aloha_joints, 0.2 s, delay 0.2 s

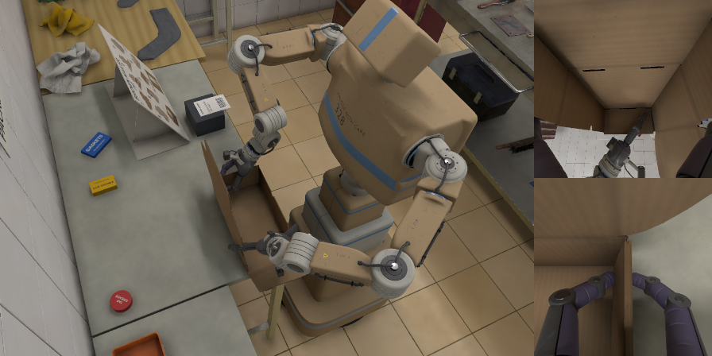R joints 101 4 -120 107 -69 -36 -71, 464 -114 34, 62 -1 -79, -7 -100 -4, 14, tips 0 -16 144, 0 14 144. L joints 79 37 -86 86 -56 22 -43, 424 114 52, -7 -68 -73, 100 -8 -2, 126, tips 0 101 127, 0 -100 130. Torso joints 481. Base. Camera 728 680 1189, -28 -53 -80, -91 42 5
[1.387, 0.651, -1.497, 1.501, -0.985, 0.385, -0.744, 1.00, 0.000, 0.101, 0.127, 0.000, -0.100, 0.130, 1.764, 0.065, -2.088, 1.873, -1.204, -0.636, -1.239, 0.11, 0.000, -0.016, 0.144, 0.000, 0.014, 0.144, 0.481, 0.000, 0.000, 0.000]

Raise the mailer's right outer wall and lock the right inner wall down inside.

[1.387, 0.652, -1.497, 1.502, -0.985, 0.386, -0.744, 1.00, 0.000, 0.101, 0.127, 0.000, -0.100, 0.130, 1.745, 0.016, -2.104, 1.820, -1.235, -0.611, -1.246, 0.00, 0.000, -0.003, 0.140, 0.000, -0.003, 0.138, 0.481, 0.000, 0.000, 0.000]
